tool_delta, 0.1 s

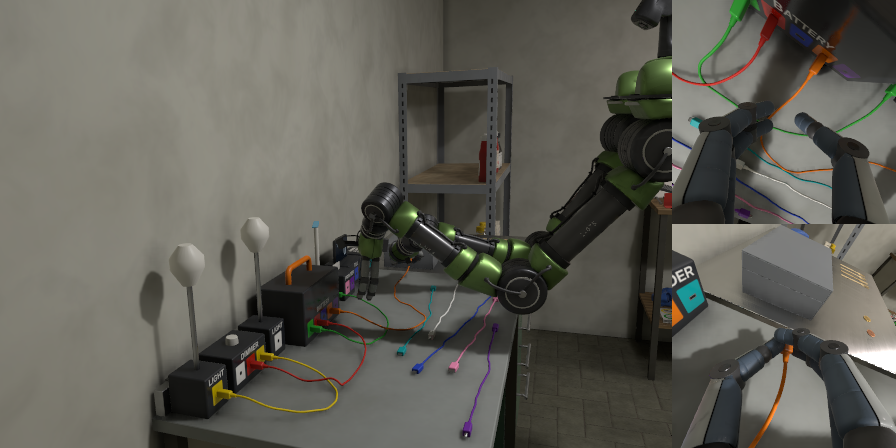R 206 465 1692, 21 46 86, 93 -36 -3, 0, tips 0 -8 143, 12 -1 143, -12 13 148. L 50 430 1291, -16 99 -2, -11 0 99, 23, tips 0 21 146, 12 -19 147, -12 -19 147. Base. Camera 526, -1 20 98, 100 4 0

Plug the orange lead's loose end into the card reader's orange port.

R504501495503501499500t500512495i500496498m500479491 L500500500500500500501t500500500i500500500m500500500 B500500500
